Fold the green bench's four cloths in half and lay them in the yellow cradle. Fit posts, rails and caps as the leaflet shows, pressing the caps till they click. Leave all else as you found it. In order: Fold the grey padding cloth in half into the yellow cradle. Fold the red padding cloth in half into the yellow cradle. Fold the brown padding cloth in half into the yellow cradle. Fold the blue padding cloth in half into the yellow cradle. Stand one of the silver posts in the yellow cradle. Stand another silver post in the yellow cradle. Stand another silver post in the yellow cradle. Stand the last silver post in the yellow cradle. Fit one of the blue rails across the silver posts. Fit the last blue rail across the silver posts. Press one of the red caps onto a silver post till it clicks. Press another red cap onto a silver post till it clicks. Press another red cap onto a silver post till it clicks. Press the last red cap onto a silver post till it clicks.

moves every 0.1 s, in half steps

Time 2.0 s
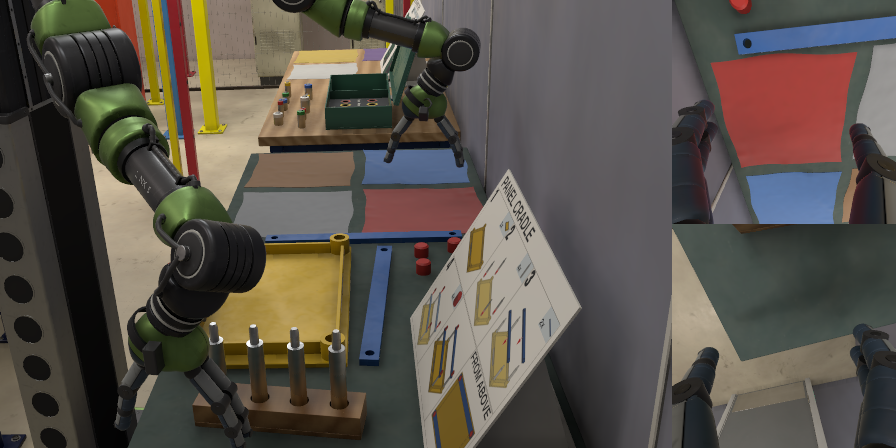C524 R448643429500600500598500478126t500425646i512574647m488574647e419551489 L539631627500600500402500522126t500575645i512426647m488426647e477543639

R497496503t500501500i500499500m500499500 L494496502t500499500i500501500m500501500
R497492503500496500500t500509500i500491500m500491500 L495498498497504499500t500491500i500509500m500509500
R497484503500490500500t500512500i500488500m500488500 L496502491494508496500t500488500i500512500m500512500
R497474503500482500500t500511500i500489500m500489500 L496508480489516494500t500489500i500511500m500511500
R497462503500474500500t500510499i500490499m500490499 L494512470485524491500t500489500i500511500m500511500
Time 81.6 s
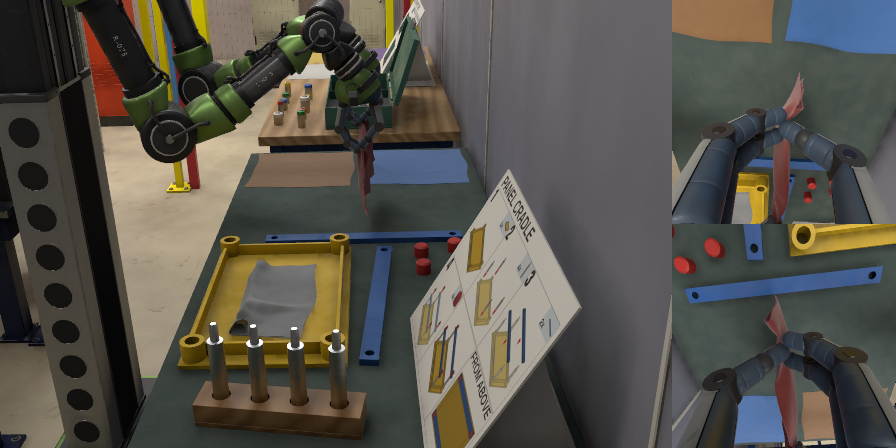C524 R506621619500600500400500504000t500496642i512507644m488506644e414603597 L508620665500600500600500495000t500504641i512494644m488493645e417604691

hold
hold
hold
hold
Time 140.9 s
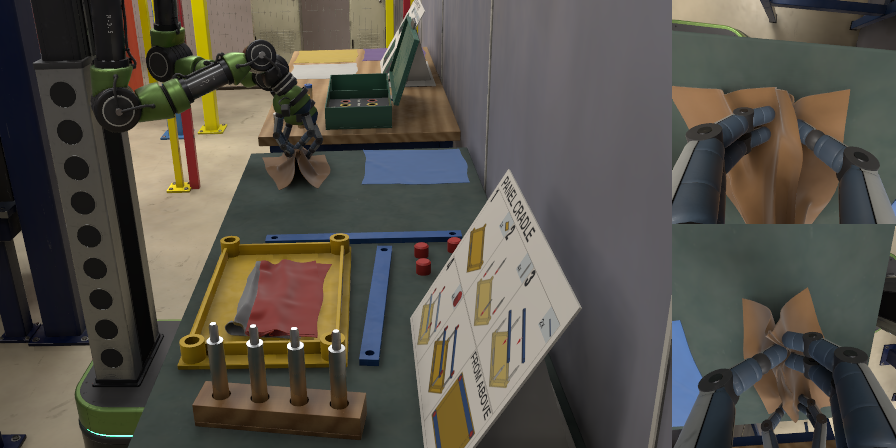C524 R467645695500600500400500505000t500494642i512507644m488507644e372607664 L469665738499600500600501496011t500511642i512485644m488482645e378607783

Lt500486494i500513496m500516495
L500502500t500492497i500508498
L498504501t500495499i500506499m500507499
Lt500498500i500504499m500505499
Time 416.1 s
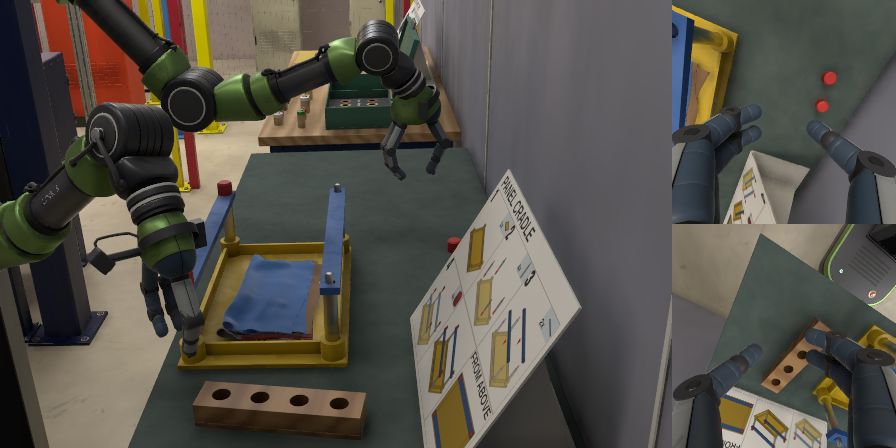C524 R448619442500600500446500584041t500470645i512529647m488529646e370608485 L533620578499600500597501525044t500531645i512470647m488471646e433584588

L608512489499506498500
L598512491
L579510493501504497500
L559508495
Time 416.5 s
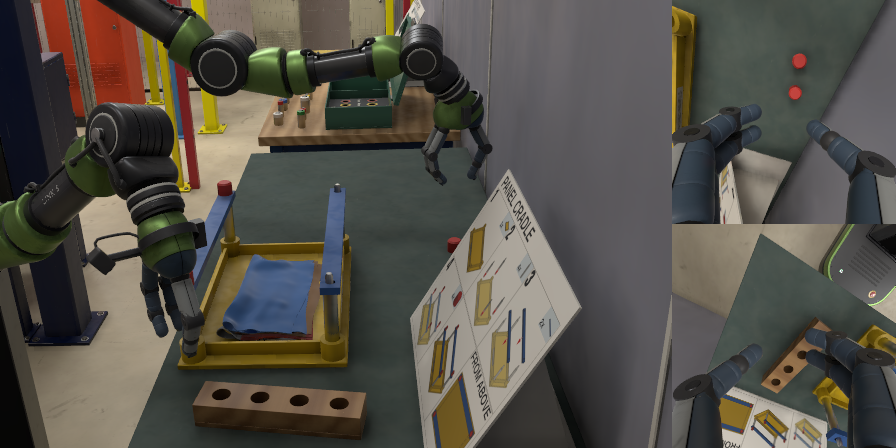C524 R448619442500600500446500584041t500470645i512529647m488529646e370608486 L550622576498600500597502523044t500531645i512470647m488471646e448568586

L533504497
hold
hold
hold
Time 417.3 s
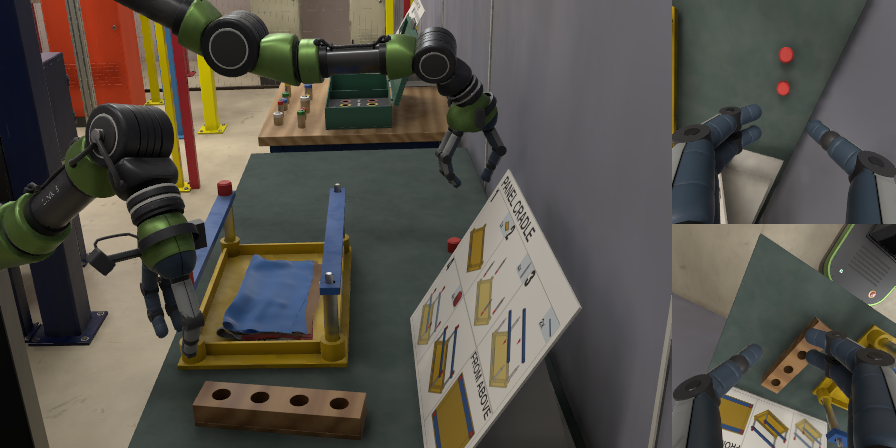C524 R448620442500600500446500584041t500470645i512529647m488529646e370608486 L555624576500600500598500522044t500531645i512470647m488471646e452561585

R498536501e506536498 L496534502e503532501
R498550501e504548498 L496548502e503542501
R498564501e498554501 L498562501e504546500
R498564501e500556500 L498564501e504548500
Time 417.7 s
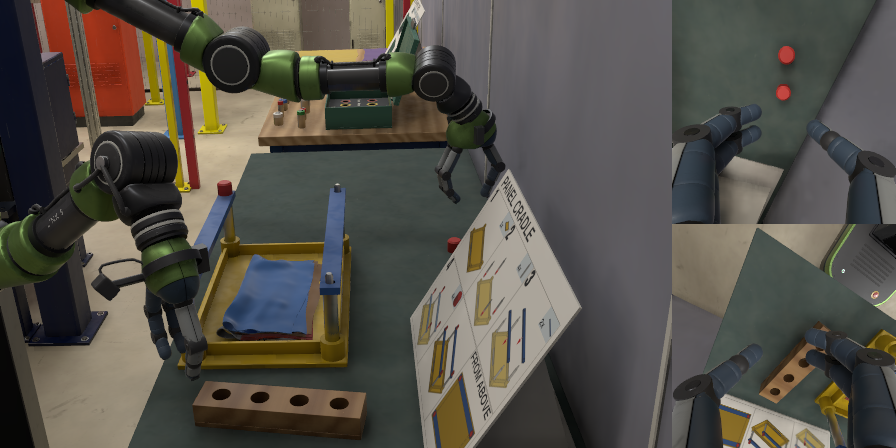C524 R448629442500600500446500584041t500470645i512529647m488529646e370615486 L555633576500600500598500522044t500531645i512470647m488471646e452568585

R498562501e500556500 L496562502e504550500
R498556501e504554498 L496556502e503550501
R498554501e504554498 L496552502e503550501
R496554502e504554498 L496552502e503550501
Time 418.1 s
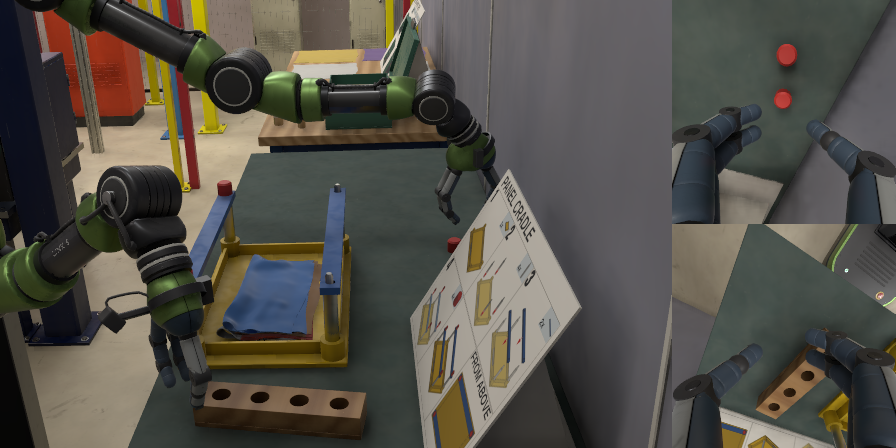C524 R448639442500600500446500584041t500470645i512529647m488529646e369624486 L555642576500600500598500522044t500531645i512470647m488471646e452578585

R498554501e504554498 L496554502e503550501
R498552501e504554498 L496552502e503550501
R498552501e504554498 L496552502e503550501
R498550501e506554498 L498550501e503550501
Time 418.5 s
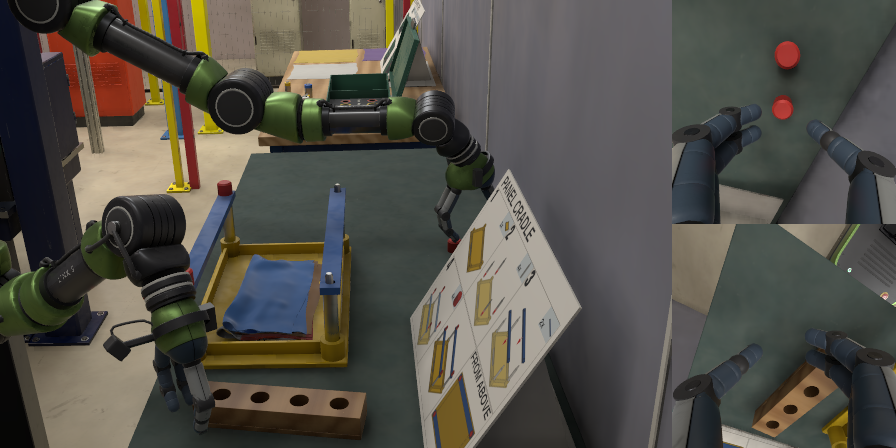C524 R448648442500600500446500584041t500470645i512529647m488529646e369634486 L555652576500600500598500522044t500531645i512470647m488471646e452587585

R498544501e509556496 L496544502e503552501
R498530501e511544495 L498530501e503542501
Re509524496 Le503522501
hold
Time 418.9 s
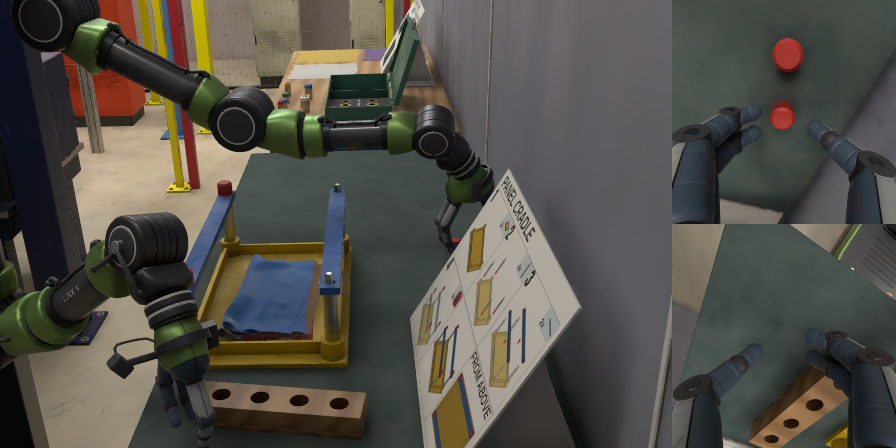C524 R448653442500600500446500584041t500470645i512529647m488529646e370642485 L555657576500600500598500522044t500531645i512470647m488471646e452595585

L496498500
hold
hold
hold
R498500501 L498506501
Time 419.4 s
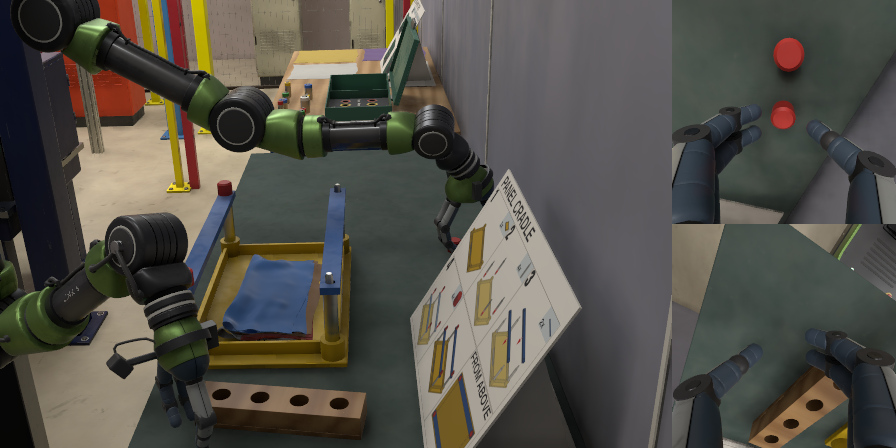C524 R448653442500600500446500584041t500470645i512529647m488529646e370642485 L555657576500600500598500522044t500531645i512470647m488471646e452595585

L498514501
L498522501
L496524502499502498500
L496524502
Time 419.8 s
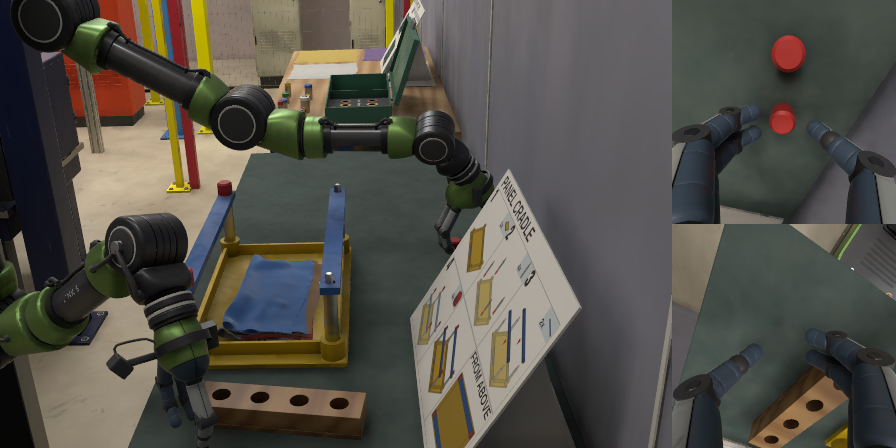C524 R448653442500600500446500584041t500470645i512529647m488529646e370642485 L555660576500600500598500522044t500531645i512470647m488471646e452594585

L496522502
hold
L498506501
hold
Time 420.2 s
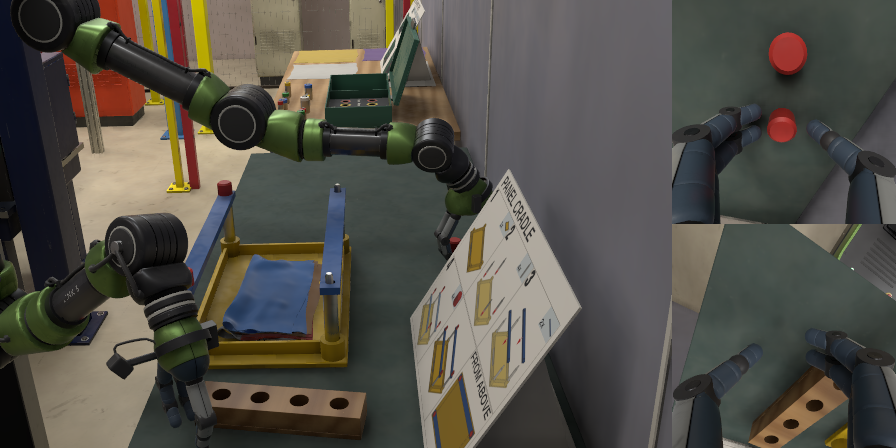C524 R448653442500600500446500584041t500470645i512529647m488529646e370642485 L555663576500600500598500521044t500531645i512470647m488471646e452594585

hold
hold
Lt500496500i500505500m500504500
Lt500495500
Lm500504500
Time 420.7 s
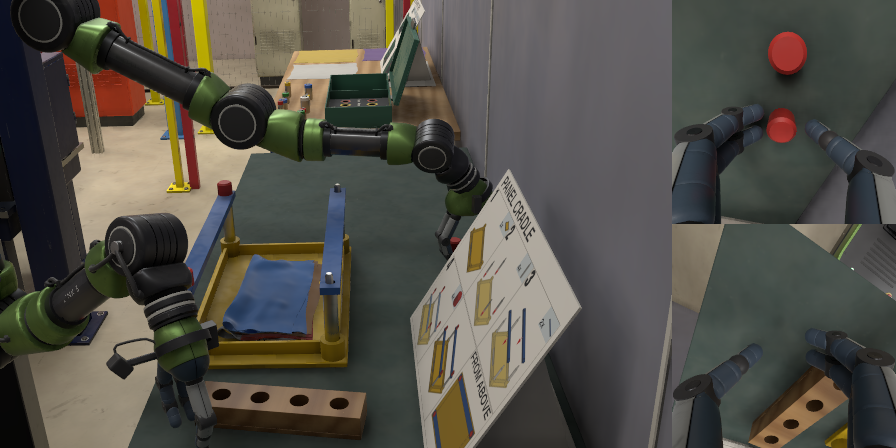C524 R448653442500600500446500584041t500470645i512529647m488529646e370642485 L555663576500600500598500521038t500528645i512473647m488473646e453594585

Lt500497499i500503499
Lt500491498i500508498m500507499
Lt500496500i500505500m500504500
Lt500497501m500504501
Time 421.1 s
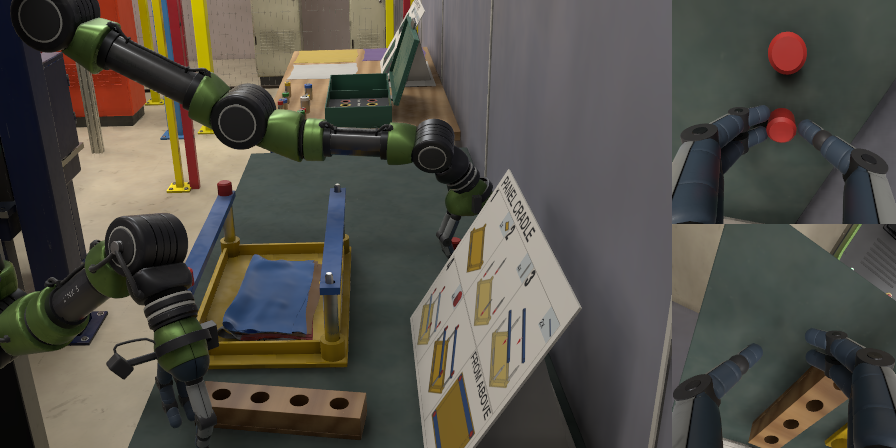C524 R448653442500600500446500584041t500470645i512529647m488529646e370642485 L555663576500600500598500521025t500521644i512479646m488478646e453594585

Lt500498501i500503501m500503501
Lt500497500i500504500m500504500
Lt500496500i500505500m500505500
Lt500501500i500505500m500501500
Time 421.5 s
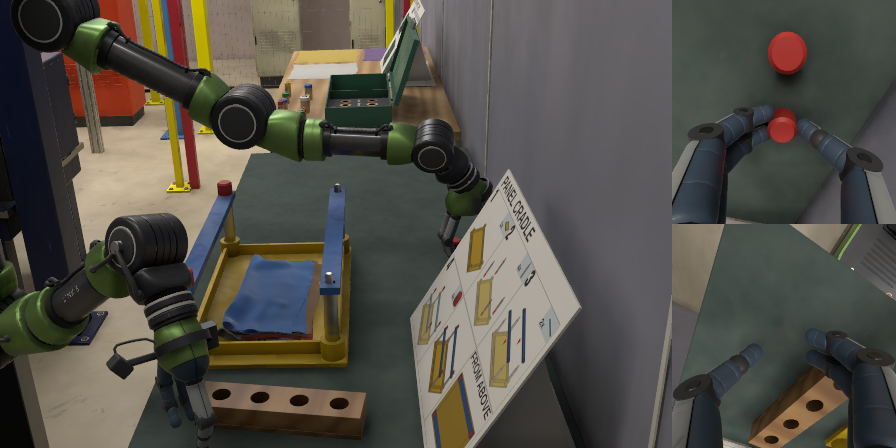C524 R448653442500600500446500584041t500470645i512529647m488529646e370642485 L555663576500600500598500521021t500520645i512482647m488481647e453594585

Lt500495499i500504499m500504499
Lt500485494i500510496m500511496
Lt500476489i500516493m500518493
Lt500480491i500515494m500517494
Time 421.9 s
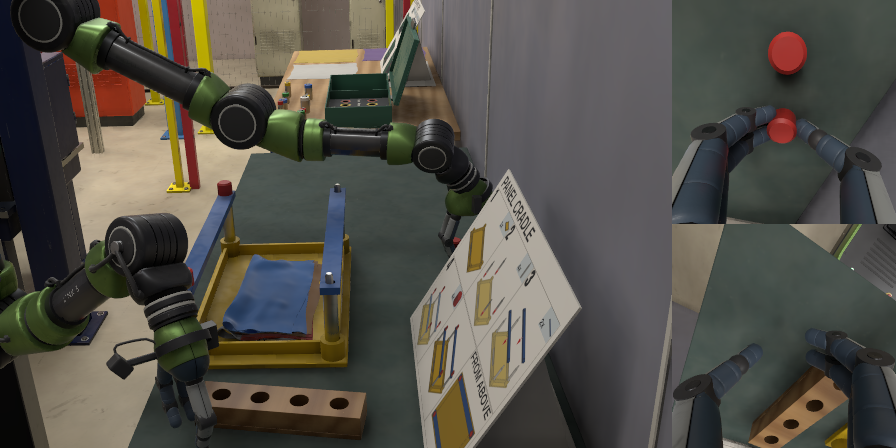C524 R448653442500600500446500584041t500470645i512529647m488529646e370642485 L555663576500600500598500521017t500517644i512484646m488482647e453594585

Lt500481492i500516494m500518493
Li500516493
Lt500481492i500517493m500519493
Lm500519492
hold
Lt500480491i500518493m500520492
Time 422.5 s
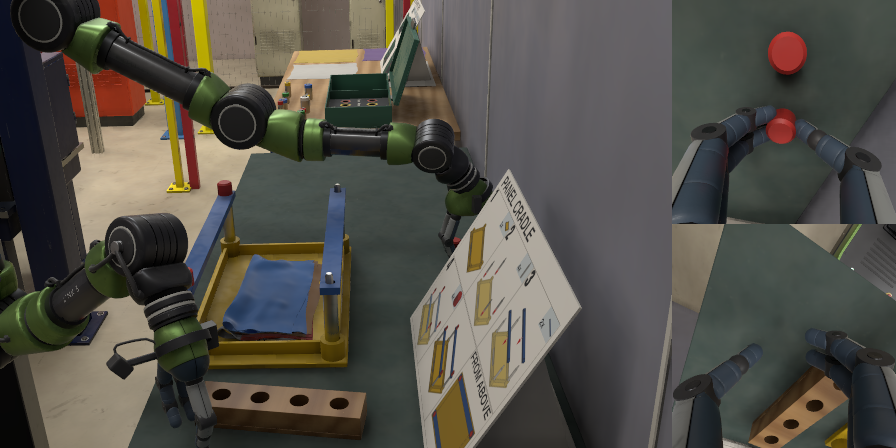C524 R448653442500600500446500584041t500470645i512529647m488529646e370642485 L555663576500600500598500521016t500517644i512484646m488482646e453594585

Lt500479491i500518492
hold
Lm500521491
hold
R498496501 L496494502
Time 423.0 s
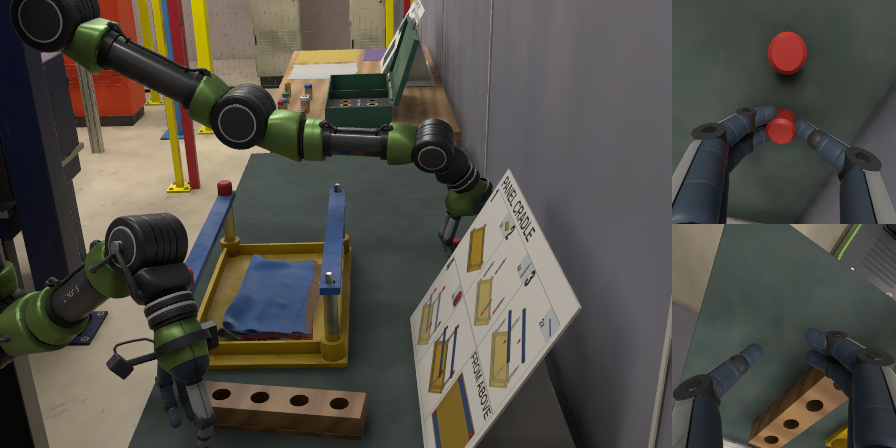C524 R448653442500600500446500584041t500470645i512529647m488529646e370642485 L555663576500600500598500521016t500517644i512485646m488482646e453594585

R498486501e504486498 L496484502e506476500
R498470501e504470498 L496470502e506460500
R498454501e504454498 L496452502e506444500
R498442501e507448497 L496438502e503442501
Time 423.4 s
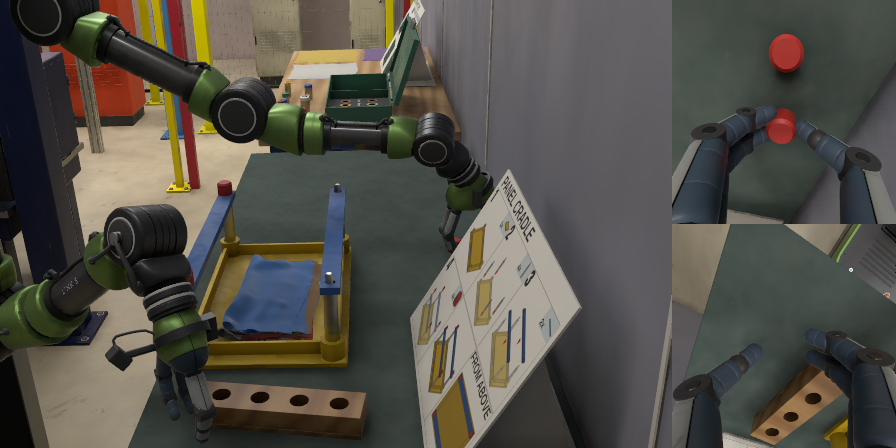C524 R448649442500600500446500584041t500470645i512529647m488529646e370638485 L555659576500600500598500521016t500517644i512485646m488482646e453590585

R496436502e509446496 L494432502e503444501
R498438501e507446497 L494436502e503442501
R498440501e507444497 L494440500e503440501
R498442501e506444498 L496444500e504436500
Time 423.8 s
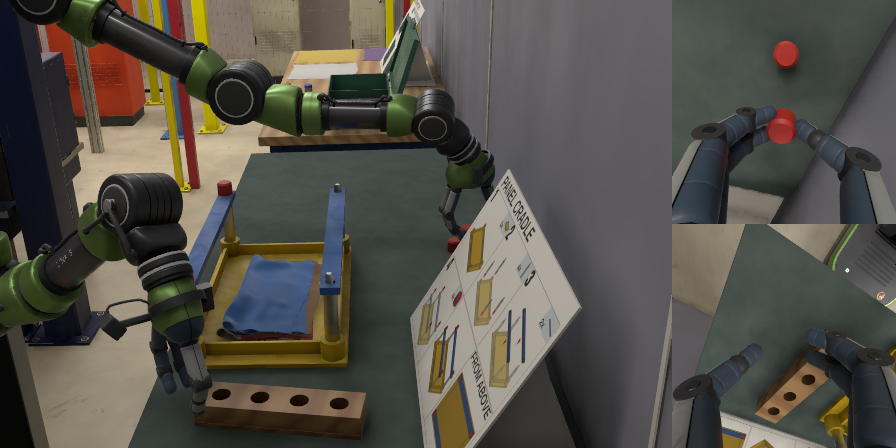C524 R448639442500600500446500584041t500470645i512529647m488529646e371629485 L555649576500600500598500521016t500517644i512485646m488482646e452581585

R498442501e506444498 L496442500e504436500
R496442502e504444498 L496442502e504436500
R498442501e504444498 L496440502e504436500
R498444501e504444498 L496442502e504436500
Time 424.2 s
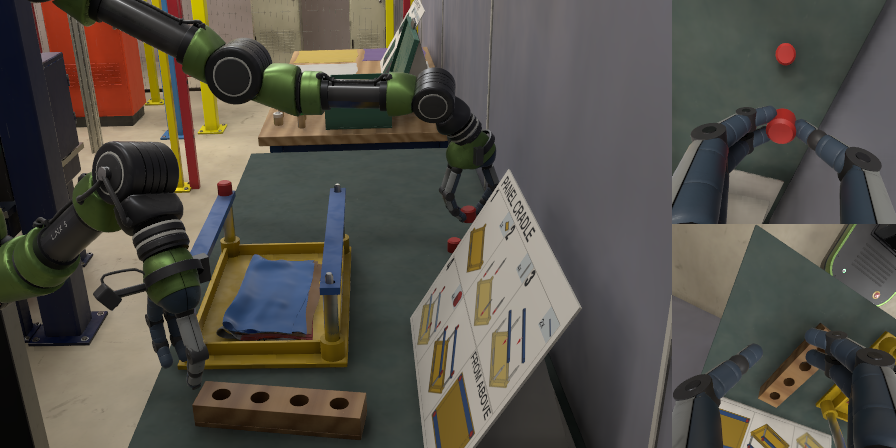C524 R448629442500600500446500584041t500470645i512529647m488529646e371619485 L555639576500600500598500521016t500517644i512485646m488482646e452572585

R498446501e504444498 L496444502e504436500
R498450501e502446499 L496448502e506434500
R496460502e496448502 L496458502e508432499
R496474502e498464501 L496472502e508450499
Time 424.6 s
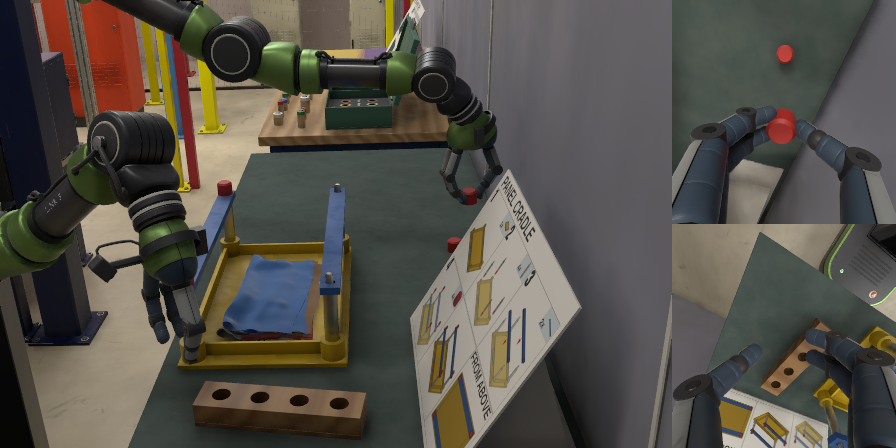C524 R448621442500600500446500584041t500470645i512529647m488529646e370610485 L555631576500600500598500521016t500517644i512485646m488482646e452562585

hold
hold
hold
L482488494
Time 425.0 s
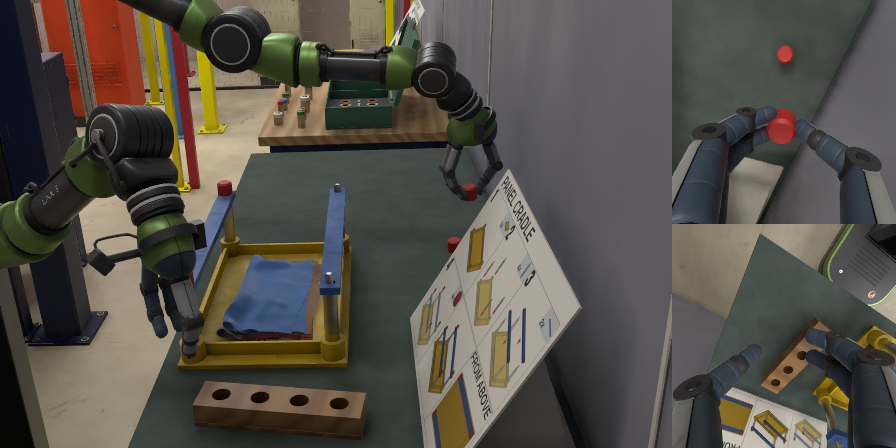C524 R448619442500600500446500584041t500470645i512529647m488529646e370608486 L555630576500600500598500521016t500517644i512485646m488482646e453560585

L465478484
L442468470
L425462460500502500500
L408462446
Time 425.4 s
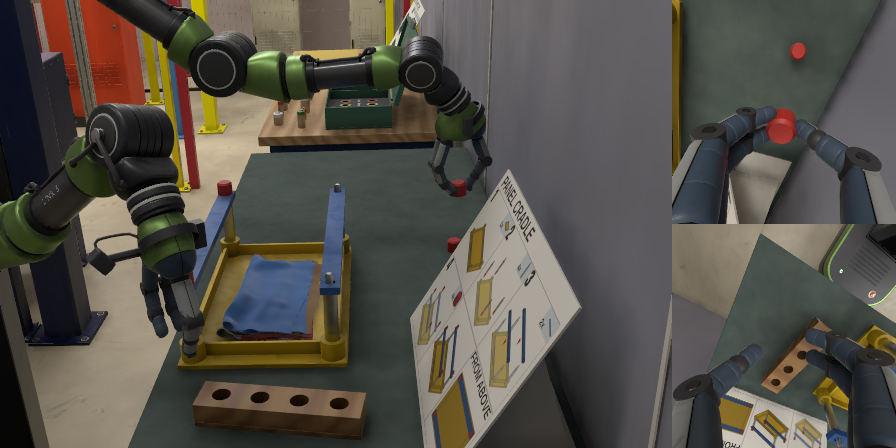C524 R448619442500600500446500584041t500470645i512529647m488529646e370608486 L550626573501600500598499521016t500517644i512485646m488482646e445572584

L398466434501504502500
L395474425
L392478420499504503500
L394484414499504503500
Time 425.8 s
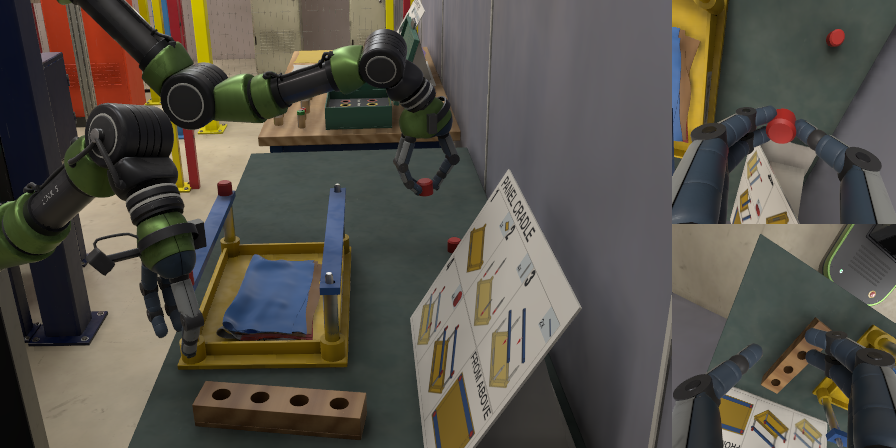C524 R448619442500600500446500584041t500470645i512529647m488529646e370608486 L531621560501600500598499519016t500517644i512485646m488482646e432584580

L398486408499504503500
L407492403501504502500
L413496398501506502500
L421498395501506502500
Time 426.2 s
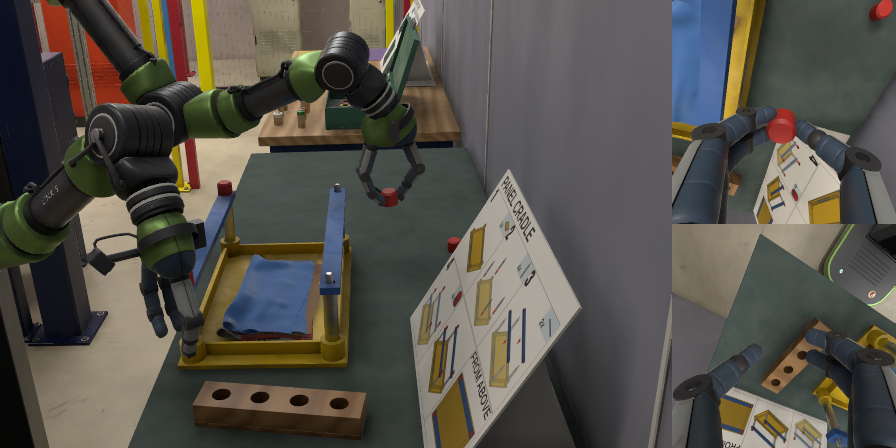C524 R448619442500600500446500584041t500470645i512529647m488529646e370608486 L515619544501600500599499517016t500517644i512485646m488482646e422590575

L425500390499506503500
L430498386498506501500
L433500383500508500500
L437502381500508500500
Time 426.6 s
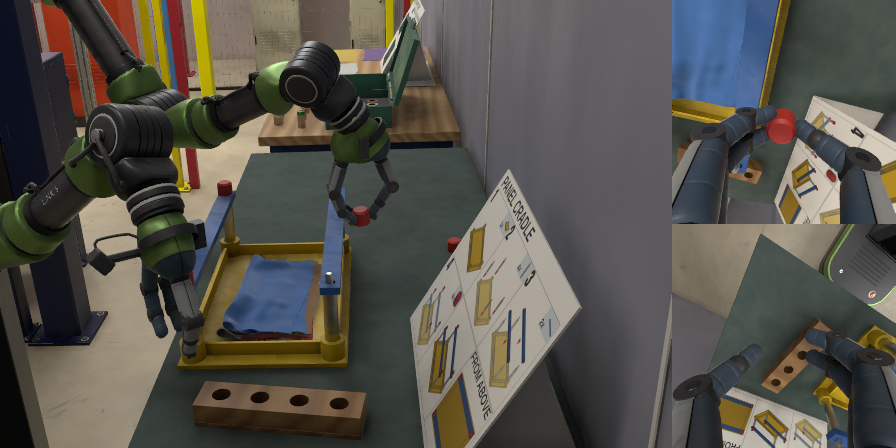C524 R448619442500600500446500584041t500470645i512529647m488529646e370608485 L503619525500600500599500513016t500517644i512485646m488482646e417591568

L443502381500508500500t500480492i500519492
L451508388
L459512398498504501500
L468516418
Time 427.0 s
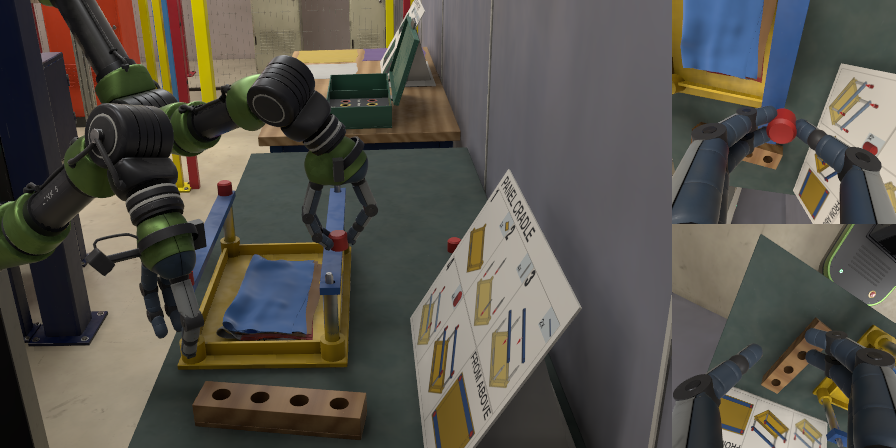C524 R448619441500600500446500584041t500470645i512529647m488529646e370608485 L494621506500600500600500509016t500517644i512485646m488483646e414588560

L475512437498504501500
L484508463
hold
hold
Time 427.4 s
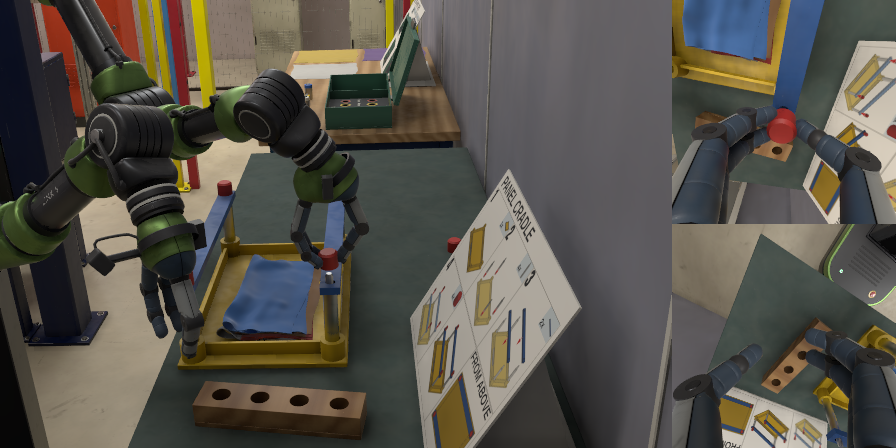C524 R448619441500600500446500584041t500470645i512529647m488529646e370608485 L491623497500600500600500508016t500517644i512485646m488483646e414586556

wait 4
L499498503
hold
hold
L499500503498500501500
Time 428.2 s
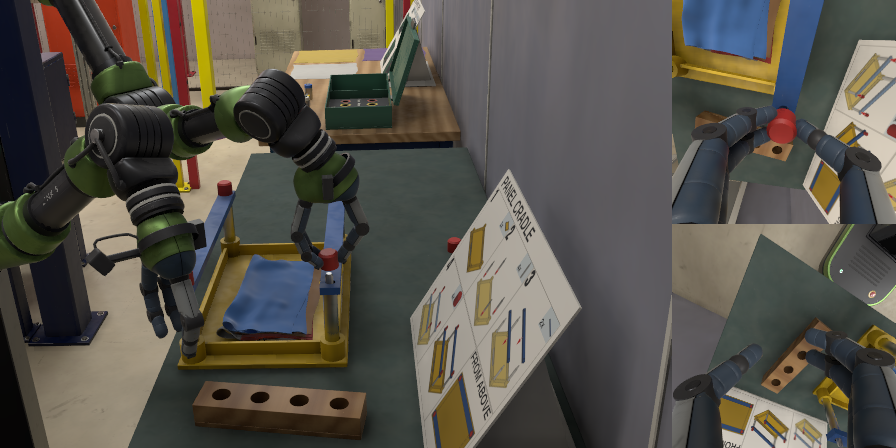C524 R448619442500600500446500584041t500470645i512529647m488529646e370608485 L492623497500600500600500507016t500517644i512485646m488483646e414586556

L500502504497500503500
L500504504494500507500
L500506504493500509500
L500506504492500508500
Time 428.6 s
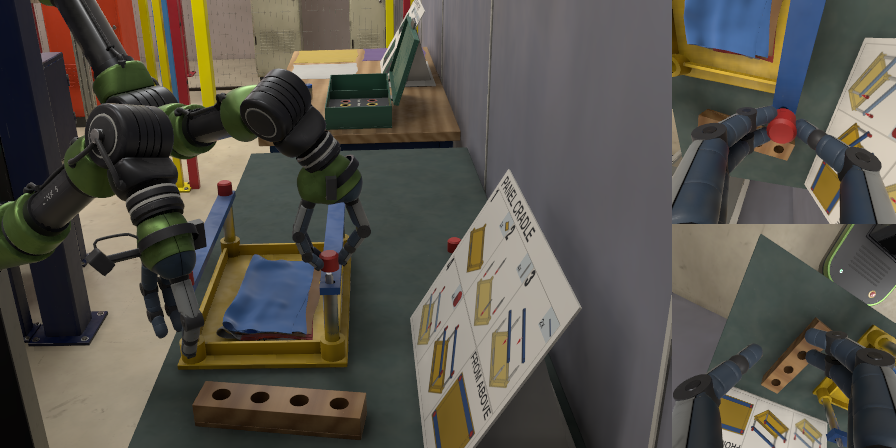C524 R448619442500600500446500584041t500470645i512529647m488529646e370608485 L492624498496600497600504507016t500517644i512485646m488483646e415586556

hold
L497502503497500503500
L497502503
L497504503
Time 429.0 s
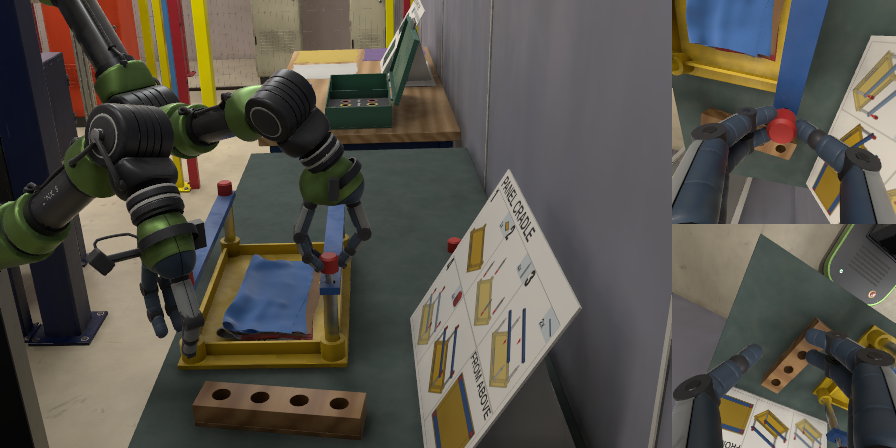C524 R448619442500600500446500584041t500470645i512529647m488529646e370608485 L492624498494600495600507507016t500517644i512485646m488483646e416586557

L499506503
L498508501
L498508501
L498506501
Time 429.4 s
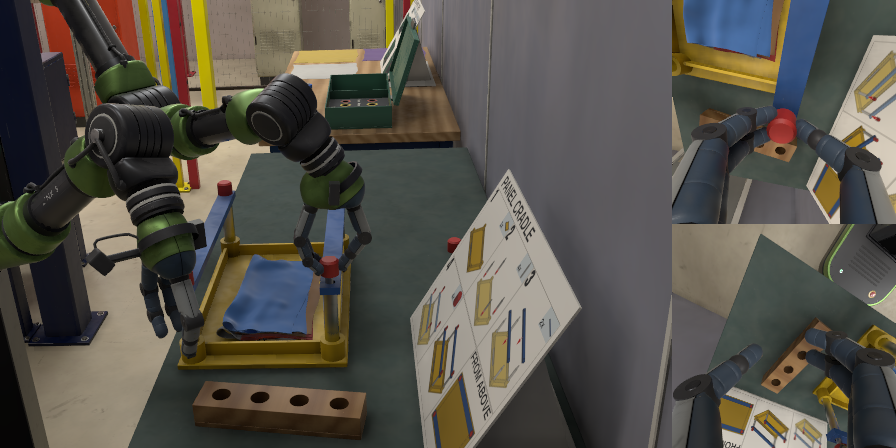C524 R448619442500600500446500584041t500470645i512529647m488529646e370608485 L492626498494600495599507507016t500517644i512485646m488483646e416586557

L497506503
L497506503
L497508503
L499508503
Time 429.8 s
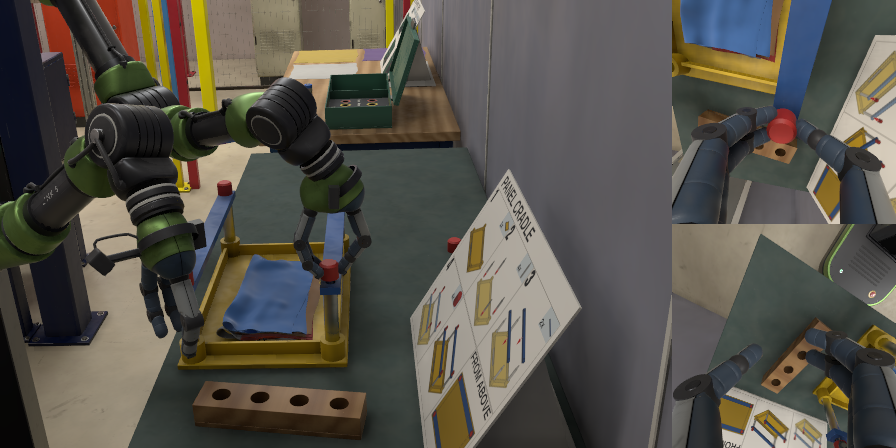C524 R448619441500600500446500584041t500470645i512529647m488529646e370608485 L492627498494600495600507507016t500517644i512485646m488483646e415587557

L499508503
L499506503
L499506503
L498506501
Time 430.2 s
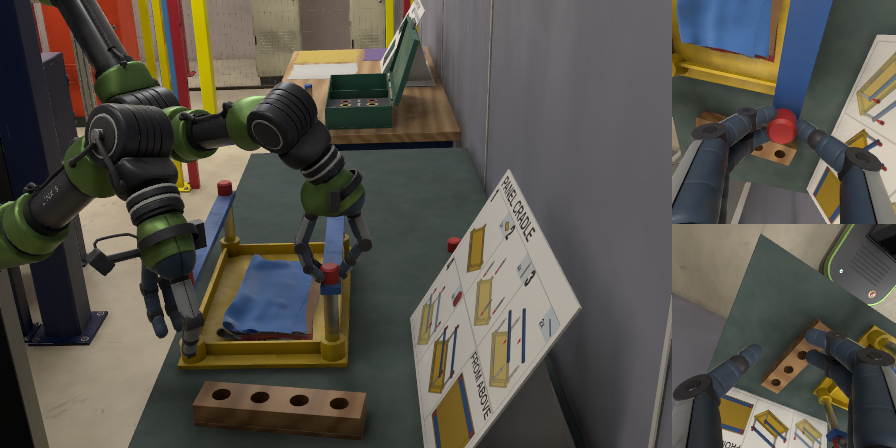C524 R448619441500600500446500584041t500470645i512529647m488529646e370608485 L492629498494600495600507507016t500517644i512485646m488483646e415587557

hold
hold
L497502503
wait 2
L497504503
L497508503
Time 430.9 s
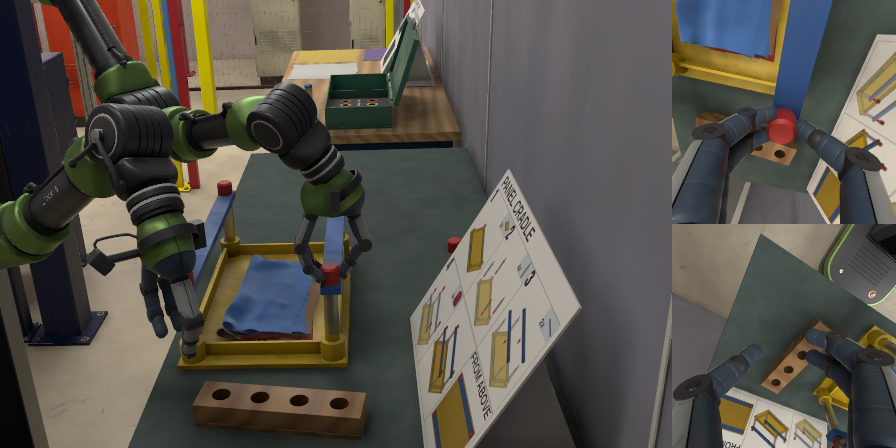C524 R448619441500600500446500584041t500470645i512529647m488529646e370608485 L492629498494600495600507507016t500517644i512485646m488483646e415587557

L497512503
L497514503
L497516503
L497518503
